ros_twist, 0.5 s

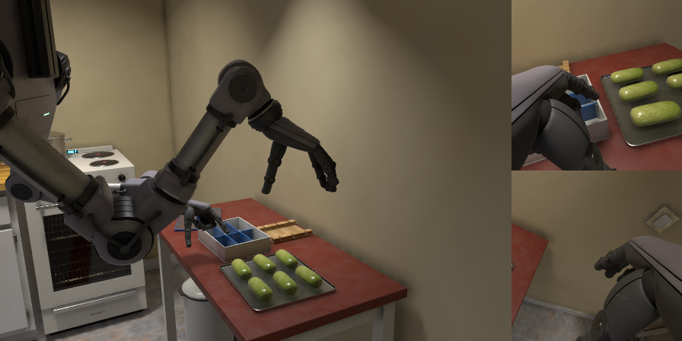R 549 -84 337, 0 -1 -100, 100 1 0, 96, tips 15 -12 123, 26 105 124, 5 106 125, -16 106 122, -40 102 103. L 396 322 87, 25 -42 -87, -94 -33 -11, 70, tips 15 12 123, 26 -105 125, 5 -42 77, -11 -40 66, -27 -38 59. Base. Camera 336 -833 553, 17 96 -23, 98 -18 -2

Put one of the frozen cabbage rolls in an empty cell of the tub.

right_twist: {linear: {x: 0.000, y: 0.000, z: 0.000}, angular: {x: 0.00, y: 0.00, z: 0.00}}
right_gripper: {position: 0.096}
right_thumb: {thumb_x: 0.000, thumb_y: 0.000, thumb_z: 0.000}
right_index: {index_x: 0.000, index_y: 0.000, index_z: 0.000}
right_middle: {middle_x: 0.000, middle_y: 0.000, middle_z: 0.000}
right_ring: {ring_x: 0.000, ring_y: 0.000, ring_z: 0.000}
right_little: {little_x: 0.000, little_y: 0.000, little_z: 0.000}
left_twist: {linear: {x: 0.024, y: -0.018, z: 0.016}, angular: {x: 0.10, y: 0.06, z: 0.00}}
left_gripper: {position: 0.051}
left_thumb: {thumb_x: -0.001, thumb_y: -0.032, thumb_z: 0.003}
left_index: {index_x: -0.003, index_y: 0.029, index_z: 0.003}
left_middle: {middle_x: 0.000, middle_y: 0.000, middle_z: 0.000}
left_ring: {ring_x: 0.000, ring_y: 0.000, ring_z: 0.000}
left_little: {little_x: 0.000, little_y: 0.000, little_z: 0.000}
cmd_vel: {linear: {x: 0.000, y: 0.000}, angular: {z: 0.000}}
